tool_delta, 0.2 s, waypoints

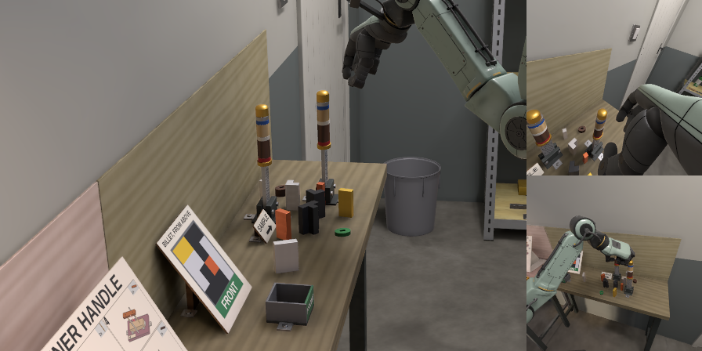R 152 469 1736, -38 93 -3, -9 0 100, 27, tips 22 24 128, 22 88 130, 8 52 89, -13 48 80. Camera 748, -2 36 93, 100 5 0

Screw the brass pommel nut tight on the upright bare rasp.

done
